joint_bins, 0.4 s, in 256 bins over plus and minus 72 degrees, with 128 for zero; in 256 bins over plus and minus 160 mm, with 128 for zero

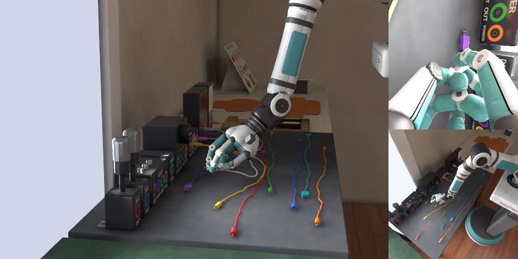R joints -37 64 99 12 -30 68, 610 383 49, 63 34 -70, 64 -74 22, 16, tips 0 13 125, 15 -6 146, 9 15 146, 14 -10 104, 22 8 81. Torso joints 813. Base. Camera 360 1984 519, 19 -96 -21, -98 -19 0

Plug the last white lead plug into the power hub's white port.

133 112 146 135 129 125 39 128 128 128 128 128 128 128 128 128 128 128 128 128 128 128 128 128 128 128
